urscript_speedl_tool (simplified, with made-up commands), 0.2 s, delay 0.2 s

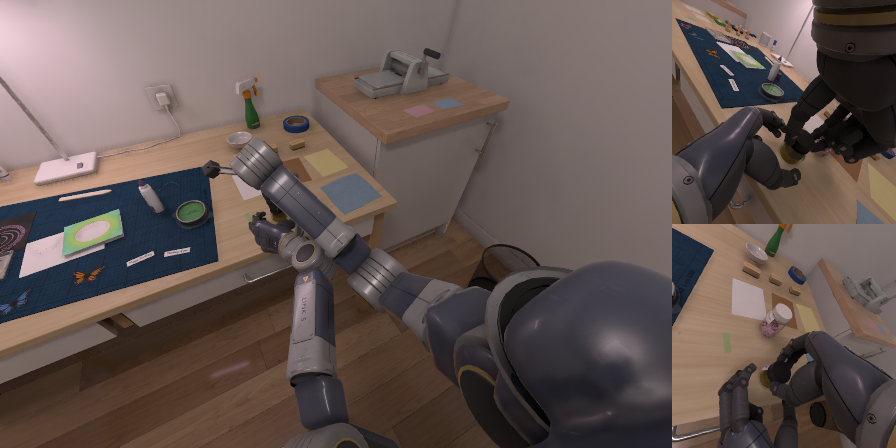R -147 467 510, -2 100 3, 5 -3 100, 28, tips 17 25 124, 24 69 125, 6 67 124, -10 43 56, -22 42 51. L -152 500 497, 1 42 91, 100 0 -1, 61, tips 15 -9 124, 23 -85 125, 6 -85 125, -10 -40 65, -22 -39 59. Camera 566, 0 73 69, 100 0 0

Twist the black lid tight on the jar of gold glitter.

right: speedl(in_tool([-0.028, 0.072, 0.010, 0.00, 0.00, 0.00]), a=5)
right: rq_move(221)
right: set_thumb([-0.007, 0.005, 0.001])
right: set_index([0.002, 0.005, 0.004])
right: set_middle([0.000, 0.000, 0.000])
right: set_ring([0.000, 0.000, 0.000])
right: set_little([0.000, 0.000, 0.000])
left: speedl(in_tool([-0.050, -0.002, -0.101, 0.00, 0.00, 0.00]), a=5)
left: rq_move(93)
left: set_thumb([0.000, 0.000, 0.000])
left: set_index([0.000, 0.000, 0.000])
left: set_middle([0.000, 0.000, 0.000])
left: set_ring([0.000, 0.000, 0.000])
left: set_little([0.000, 0.000, 0.000])
